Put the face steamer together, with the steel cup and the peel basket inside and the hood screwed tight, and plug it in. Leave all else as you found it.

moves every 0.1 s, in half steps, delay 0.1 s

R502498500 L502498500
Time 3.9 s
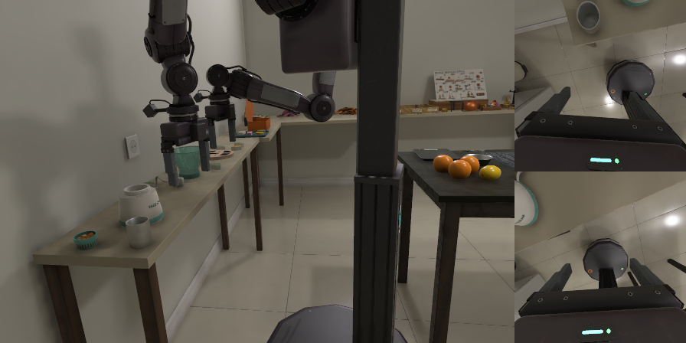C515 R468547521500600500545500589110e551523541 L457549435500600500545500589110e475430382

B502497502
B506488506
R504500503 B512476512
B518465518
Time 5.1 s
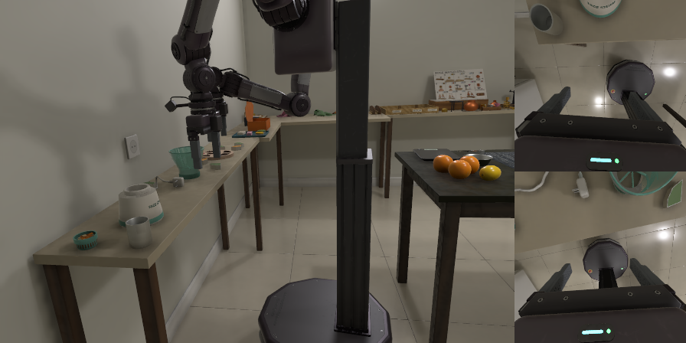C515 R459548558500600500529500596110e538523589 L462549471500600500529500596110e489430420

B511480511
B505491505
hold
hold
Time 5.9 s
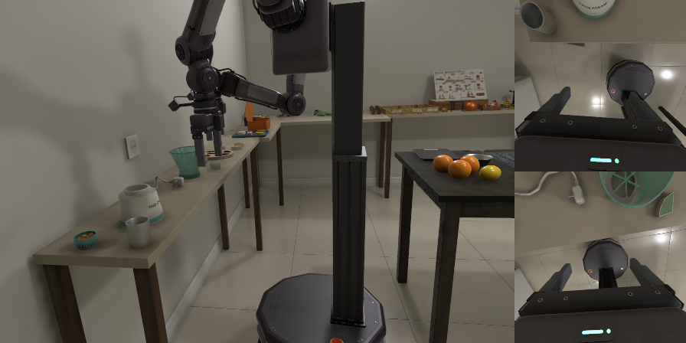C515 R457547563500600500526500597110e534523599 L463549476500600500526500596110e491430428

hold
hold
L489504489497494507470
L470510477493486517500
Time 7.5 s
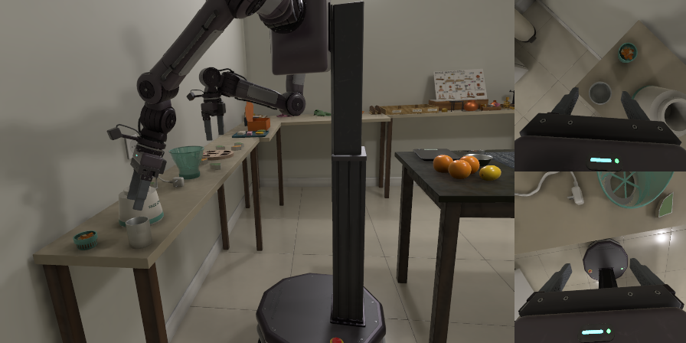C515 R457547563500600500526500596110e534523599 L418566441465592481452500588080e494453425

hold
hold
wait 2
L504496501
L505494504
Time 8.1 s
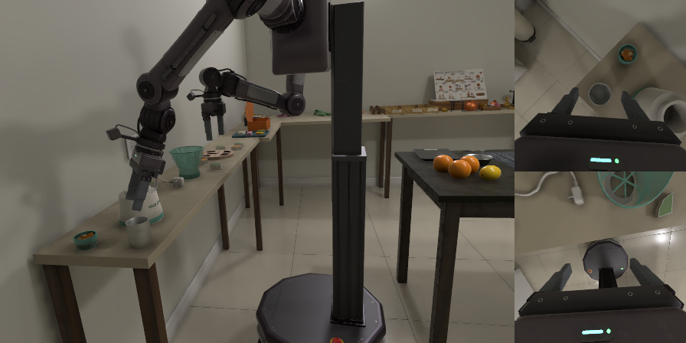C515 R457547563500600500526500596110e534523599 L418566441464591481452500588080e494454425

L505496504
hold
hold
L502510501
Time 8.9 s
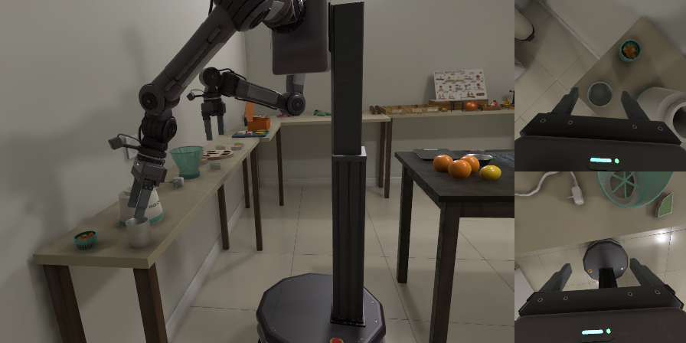C515 R457547563500600500526500596110e534523599 L418573441465592481452500588080e495459425

L504530501497500501472
L504516501
hold
L502498501
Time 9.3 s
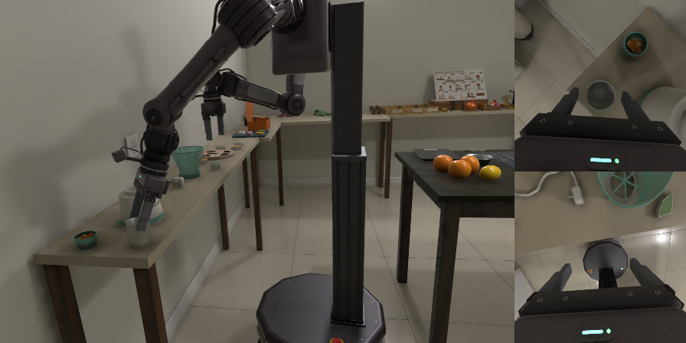C515 R457547563500600500526500596110e534523599 L418579442464591480452500588079e496467426

hold
hold
hold
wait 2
L502484501
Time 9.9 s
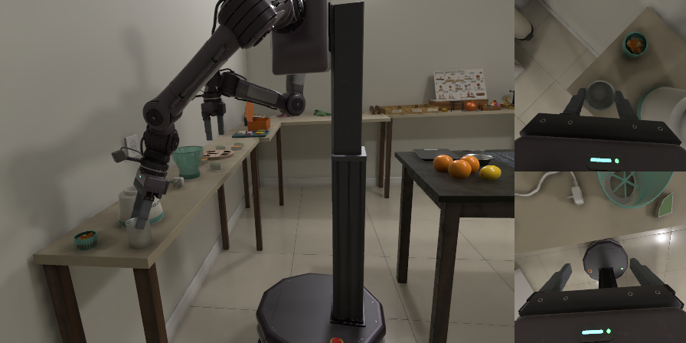C515 R457547563500600500526500596110e534523599 L418579442464591480452500588055e496467426

L500464504
L498438516500504500500
L495420528500508500500
L492414542500510500500
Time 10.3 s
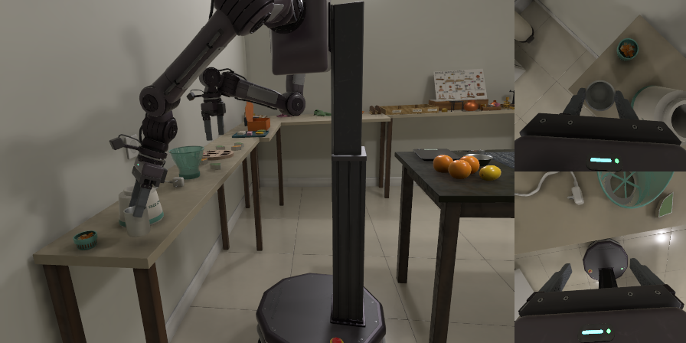C515 R457547563500600500526500596110e534523599 L417569444464591481454500589055e495461425

L486416557500514500500
L482426568500518500500
L481434576500520500500
L480446584500522500500
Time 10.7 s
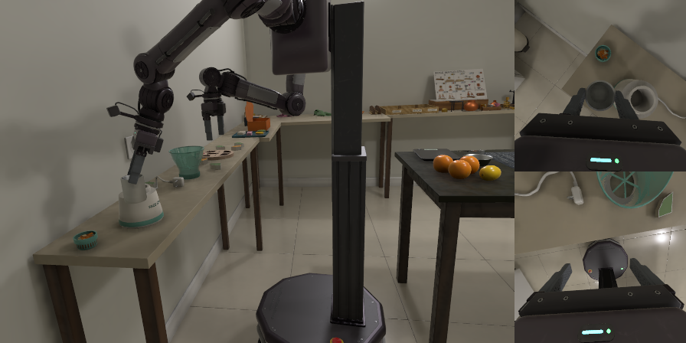C515 R457547564500600500526500596110e534523599 L414552457462591485464500593055e493454425

L477456590500524500500
L477476590500524500500
L479496586500522500500
L487514559500516500500
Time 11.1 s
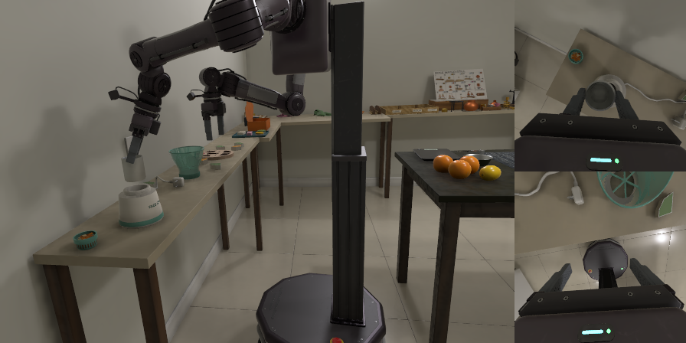C515 R457547563500600500526500596110e534523599 L408545476460591492482500598055e490470429

L495520528499508502500
L503514508
hold
hold
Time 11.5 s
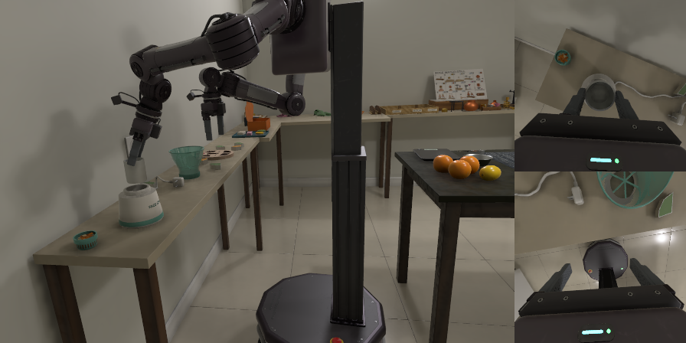C515 R457547563500600500526500596110e534523599 L407549482459591494487501599055e488477433

hold
L497504501
L494512500
L494518498
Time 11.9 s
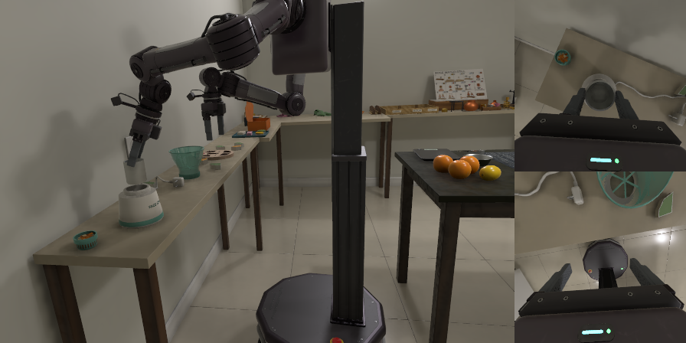C515 R457547563500600500526500596110e534523599 L406550482459591494487501599055e488478433

L499522497
L502524501
L503528503
L504540501
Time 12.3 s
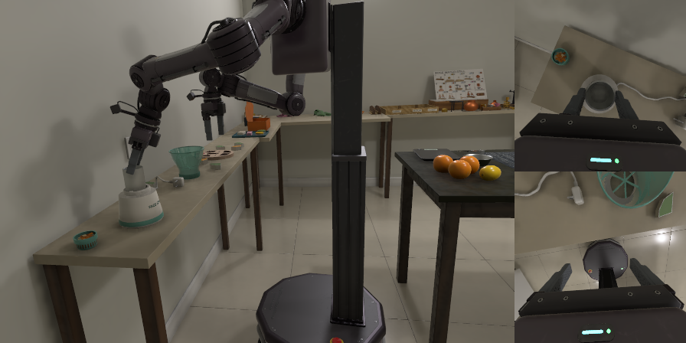C515 R457547563500600500526500596110e534523599 L405555481459591494487500599055e488480434

L502550501
L502544501
L502530501502500501521
L502514501
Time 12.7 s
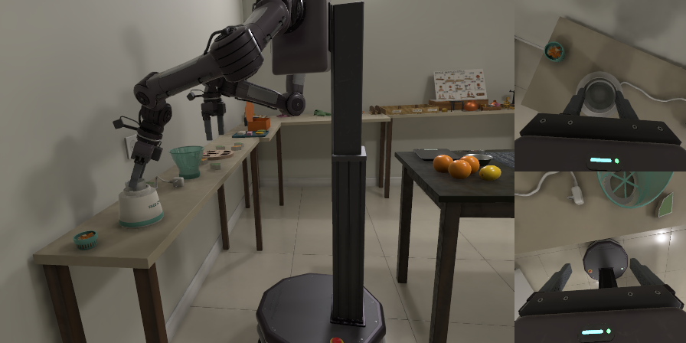C515 R457547563500600500526500596110e534523599 L405565481459591494487500599055e489483435

L502504501
hold
hold
L503502499
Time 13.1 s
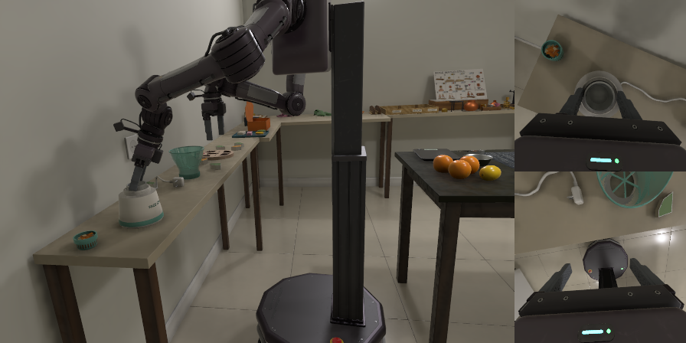C515 R457547564500600500526500596110e534523599 L405566482459591495487500599070e489484436

hold
hold
hold
hold
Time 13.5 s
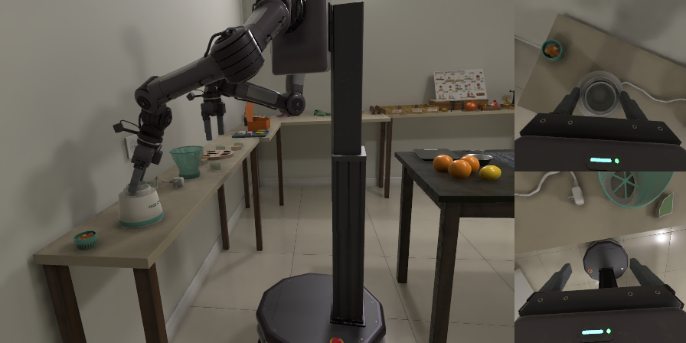C515 R457547563500600500526500597110e534523599 L405567481459591495487500599076e490484436

hold
hold
L502484501500500500504
L500468496
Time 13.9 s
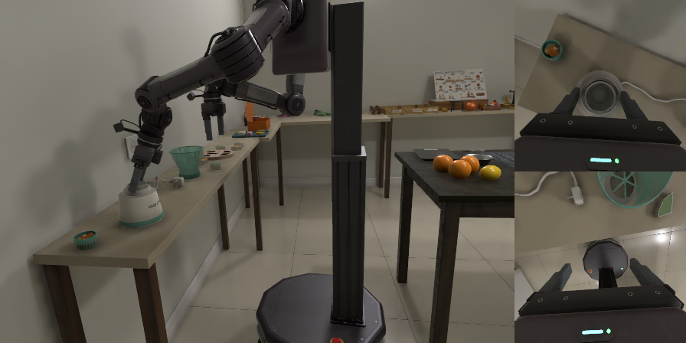C515 R457547563500600500526500596110e534523599 L405567481460591495487500599076e489484436

L484458470500494500500
L470460441498488499500
L456480420498486499500
L450502409500484500500
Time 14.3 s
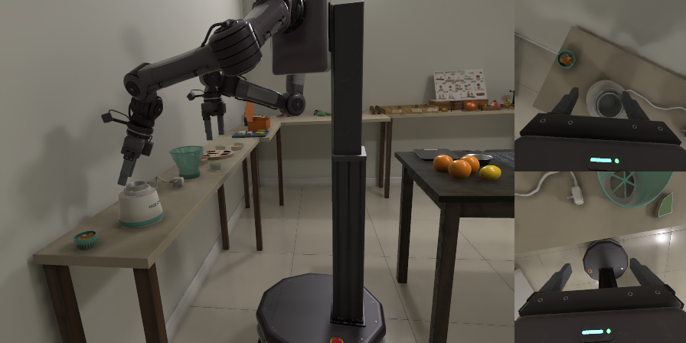C515 R457547563500600500526500596110e534523599 L400559472460591492481500598080e489481434

L448520409500482500500
L451530412500482500500
L457542423500484500500
L466550435499488502500
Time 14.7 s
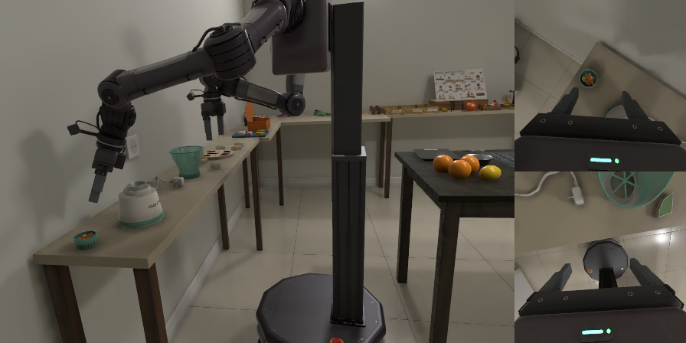C515 R457547563500600500526500596110e534523599 L388564452462592487468500595080e486482436

L480544458497492501500
L492532482
L499516497
hold
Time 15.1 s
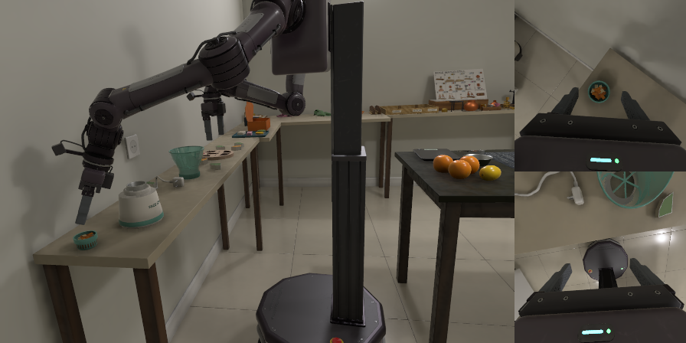C515 R457547563500600500526500596110e534523599 L384573444463592485464501593080e482487441

L504498501
hold
L504500501
L500512500
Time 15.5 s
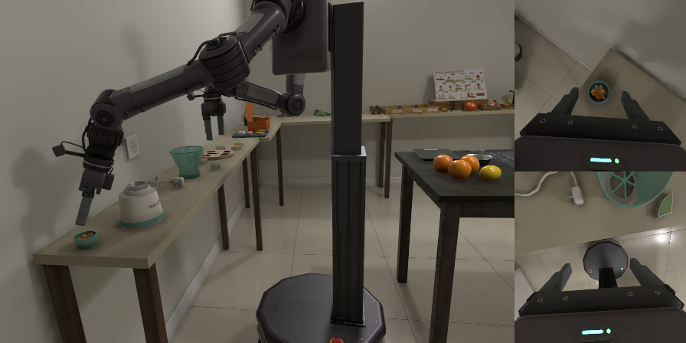C515 R457547563500600500526500596110e534523599 L384574444462591485464501593080e482487442

L499526497
L499540497
L499548497
L498542499
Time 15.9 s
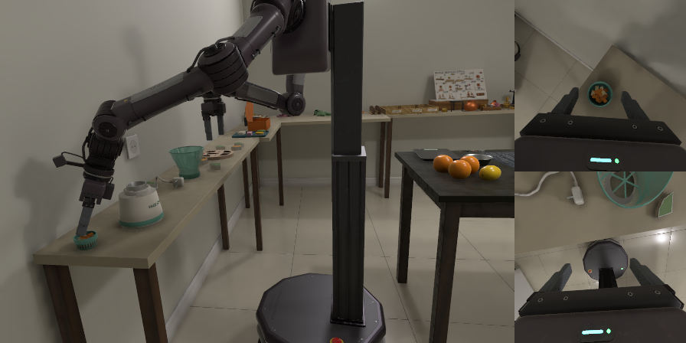C515 R457547563500600500526500596110e534523599 L383583443463591485464501593080e480491446

L502530501500500500471
L504516501
L504504501
hold
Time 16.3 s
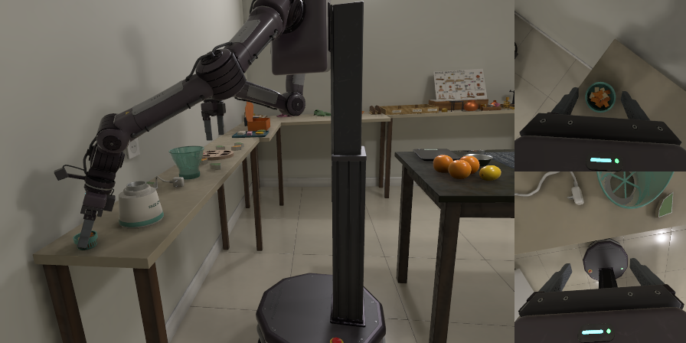C515 R457547563500600500526500596110e534523599 L382588443463592485464501593080e479493448

hold
hold
hold
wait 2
L503482503
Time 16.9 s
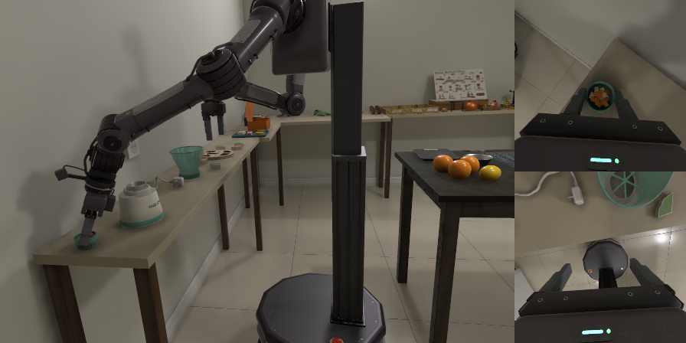C515 R457547563500600500526500596110e534523599 L383588443463592485464501593054e479493448

L504462506
L512436513499502502500e512472468
L519416527500504500500
L529410541500508500500
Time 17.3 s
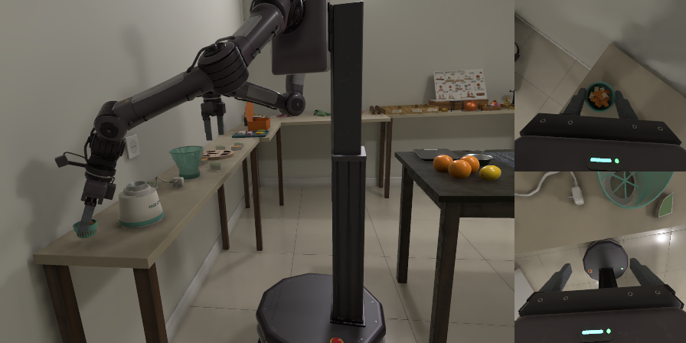C515 R457547563500600500526500596110e534523599 L384578445462591485465501594054e481489444

L534416554500510500500
L541426566502510501500
L544434573502512501500
L548444579500514500500
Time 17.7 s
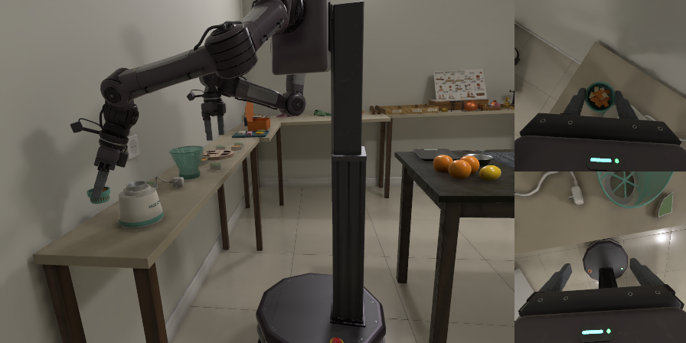C515 R457547563500600500526500596110e534523599 L391560458460591488472500596054e486482436

L551454583500514500500
L552474585501514498500
L550492580501514498500
L534510556500510500500
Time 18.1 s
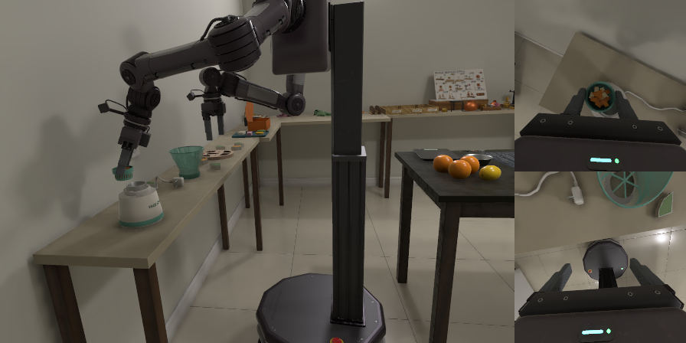C515 R457547563500600500526500596110e534523599 L402553475460591493482500598054e488479433

L519520529500506500500
L509516510
hold
hold
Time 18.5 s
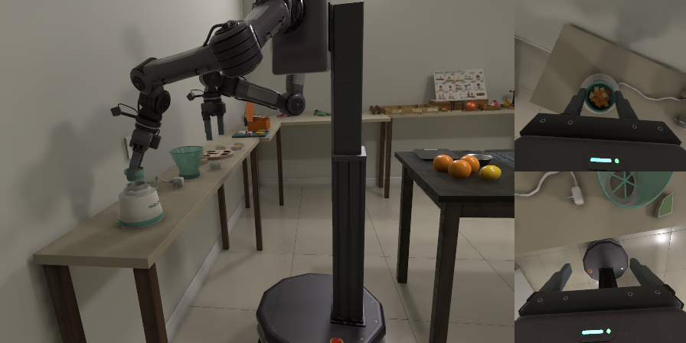C515 R457547563500600500526500596110e534523599 L405556481460591494486500599054e489481434

hold
L501504503
L500514504
L503522503
L504524501
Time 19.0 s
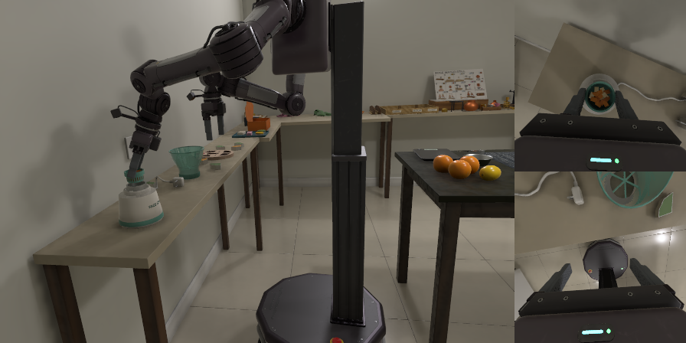C515 R457547563500600500526500596110e534523599 L405558481460591494486500599054e489482435

L503524499
L502520501500500500522
L504512501
L503504503
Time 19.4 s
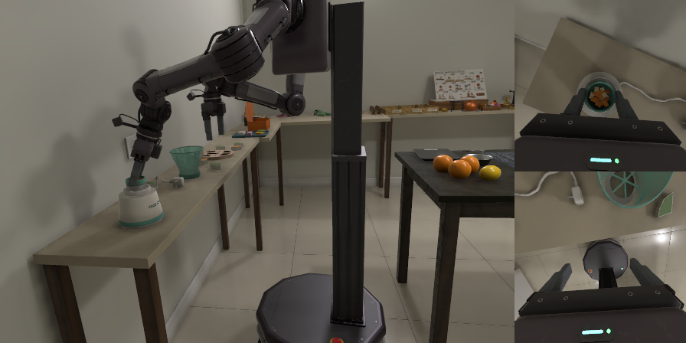C515 R457547563500600500526500596110e534523599 L405563481460591494486500599054e490484436

hold
hold
L502498501
hold
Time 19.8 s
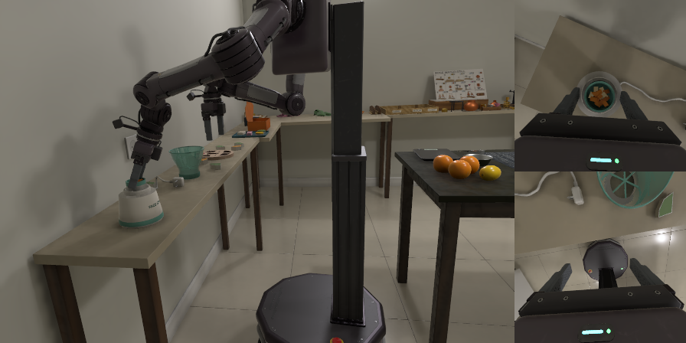C515 R457548563500600500526500596110e534523599 L405564481460592494486500599076e490485436

hold
hold
hold
L502496501e496494499
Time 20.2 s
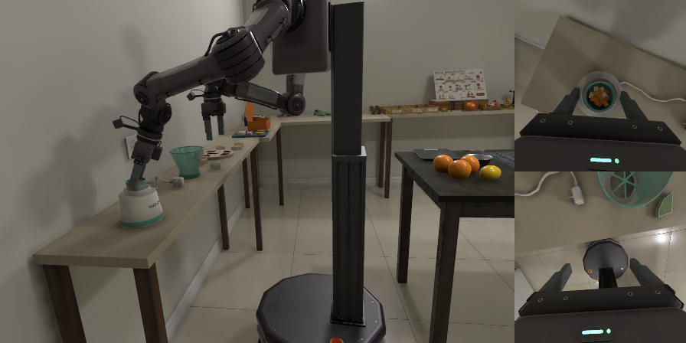C515 R457547563500600500526500596110e534523599 L405564481460591494486500599076e490484436

R501490503e496490499 L502488501e496484499
R504474501e496476499 L502472501e498474499
R504458501e494464498 L504458501e500464500
R504450501e493458497 L504448501e500458500
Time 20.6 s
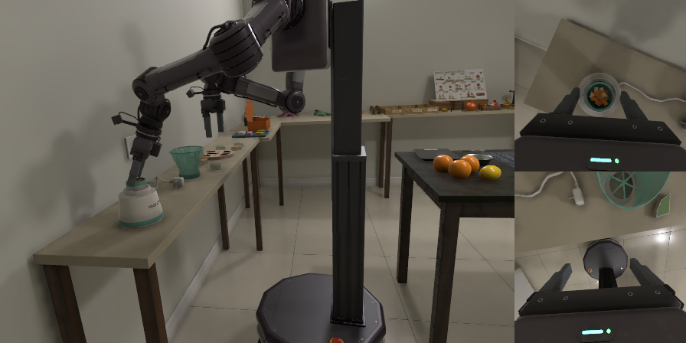C515 R457543563500600500526500596110e534521599 L405560481460591494486500599076e489481435

R504448501e493458495 L504448501e500458500
R502456501e495458496 L502456501e499462502
R501460503e496458499 L502460501e499462502
R501468503e500458500 L502466501e501464503
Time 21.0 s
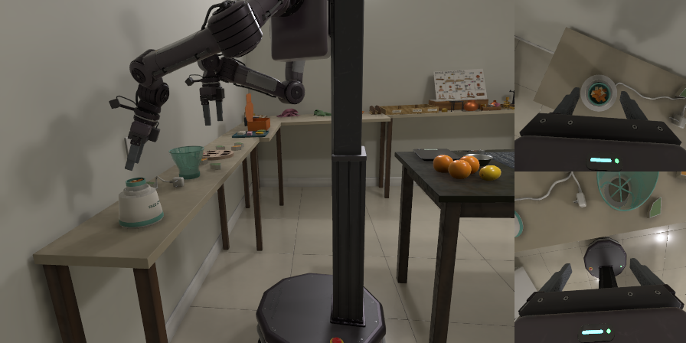C515 R457533563500600500526500596110e534512599 L405550481460591494486500599076e489471435

R504482501e502468501 L502478501e501474503
hold
R504498501
hold
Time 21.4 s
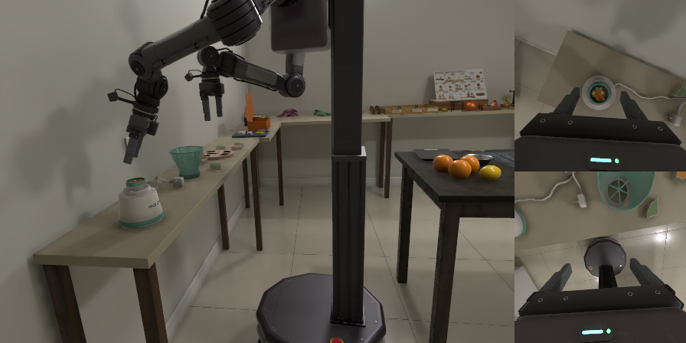C515 R457530563500600500526500596110e535505599 L405546481460591494486500599076e489465435

hold
R501498503499500502460 L504494501
R495502507497494507500 L504482501
R485510511493486517500 L509470495502498501500
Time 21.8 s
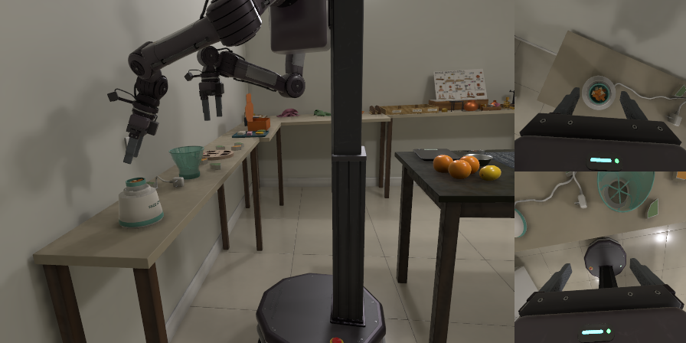C515 R456530564499600500526500597110e535505599 L405546481460591494486500599076e489466435

R468520522491474533500 L528468462503488499500
R453530533491462544500 L548478428501478496500
R443540546499450540500 L559486409501472496500
R435548556512440530500 L562494404501470496500
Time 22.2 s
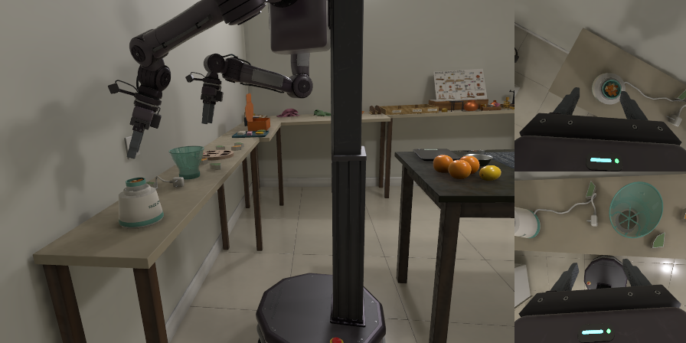C515 R448535569476597491501509600076e543507602 L412541470462592491475499597076e492456430

R431554561522436520500 L560498403501470496500
R430556563526436510500 L558500407501470496500
R431558565528436500500 L560500408501470498500
R439554562525440491500 L561500406501470498500
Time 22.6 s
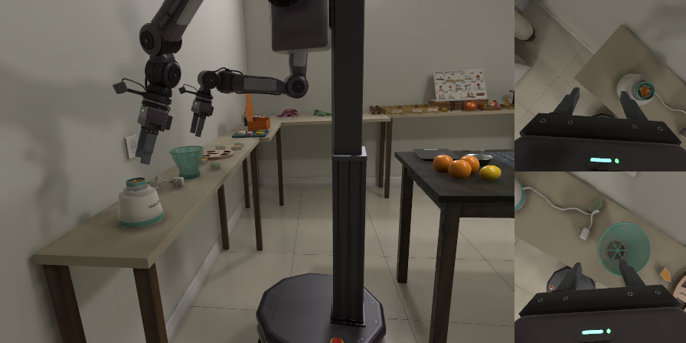C515 R432548582469595493453491588070e539506605 L425541449468593484453499588076e492427426

R455546555522448472500 L561500406499470497500
R470536542518456460500 L559500411499474497500
R483522526509468465500 L544500431501480498500
R494512515505482476500 L529500460500488500500
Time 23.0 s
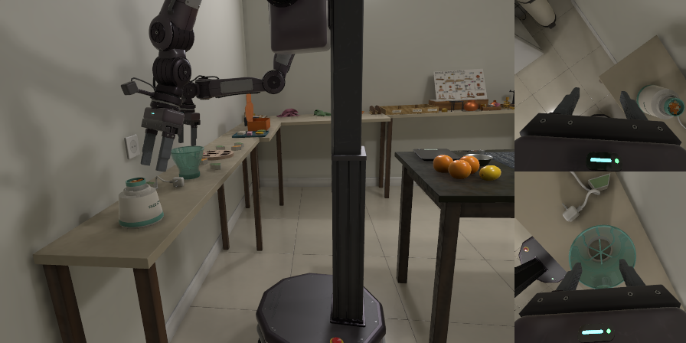C515 R422558593492600499422495562070e517500606 L437541429473594478435500576076e490410429

R501504509503492488500 L517498483500494500500
hold
hold
hold
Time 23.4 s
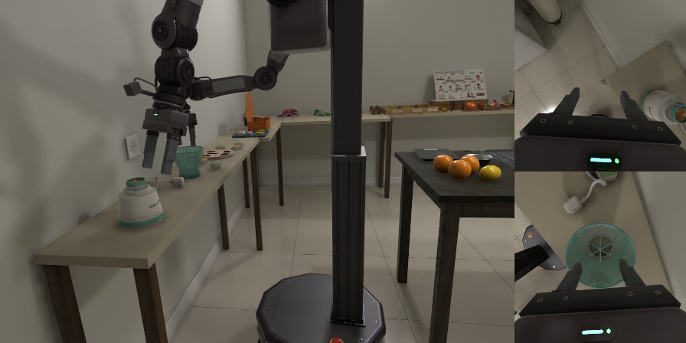C515 R422559594501600500418500557070e509496605 L440541425474594477432499573076e491408430

R502500501
hold
L502500501
hold
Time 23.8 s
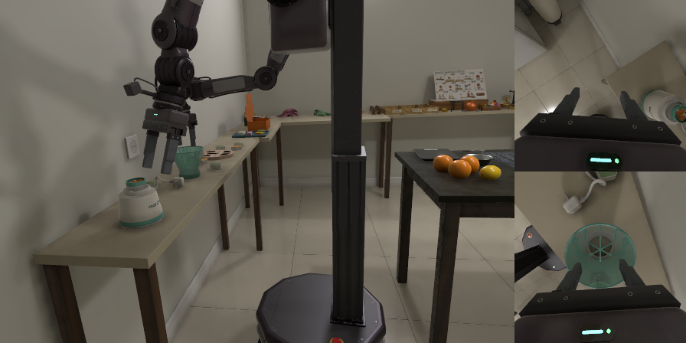C515 R422559594500600500418500558070e509496606 L440541425474594477432499574076e491408430

hold
hold
R502510501
R500526500 L502498501
R500540500
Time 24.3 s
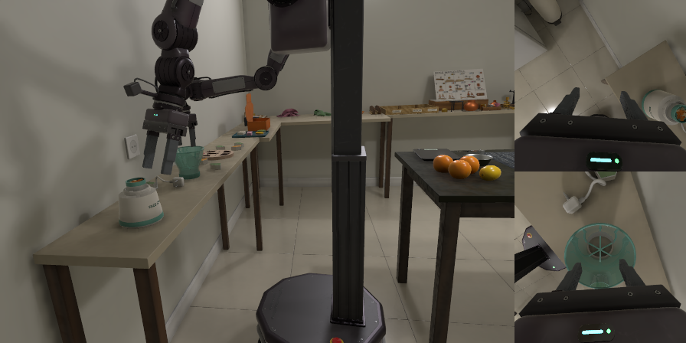C515 R422560594500600500418500558070e509496606 L440542425474594477432499574076e491408430

R501548498
R503542499
R502530501499500502535
R504514501
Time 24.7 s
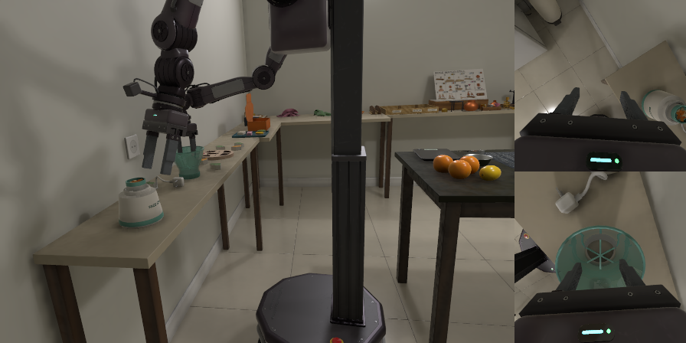C515 R421570594501600500418500558070e507495608 L440542425474594477432499574076e491408430

R504506501
hold
hold
hold
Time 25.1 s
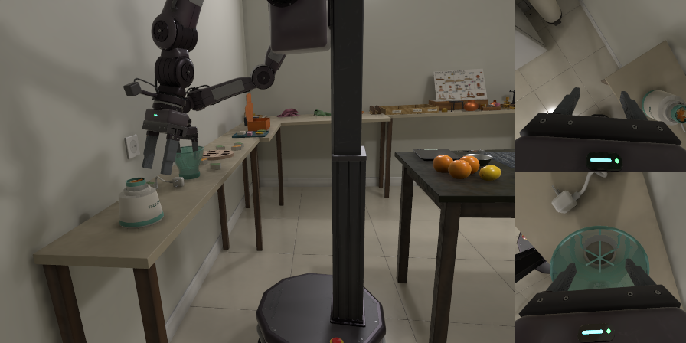C515 R421572594500600500418500558096e506495608 L440542425474594477432499574076e491408430

hold
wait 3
R504496501
R506496502
R507496503
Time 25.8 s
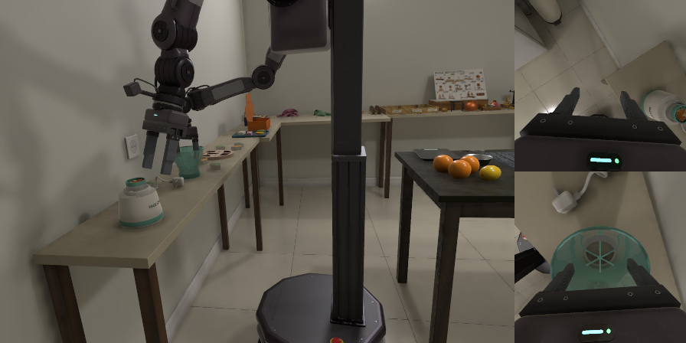C515 R421572594500600500418500558099e506495608 L440542425474594477432499574076e491408430

hold
hold
hold
hold
Re500502489
